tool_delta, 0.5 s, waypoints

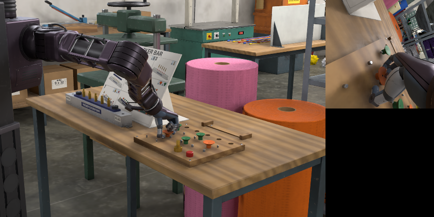R 21 531 1529, 22 96 -19, 65 0 76, 27, tips 13 12 91, 13 67 92, 5 37 62, -8 34 55, -18 33 50. Base. Camera 550, 0 27 96, 100 0 0

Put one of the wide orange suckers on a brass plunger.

R500500500500500500491t501505500i502491500m500500500r501500500l500500500 B500500500
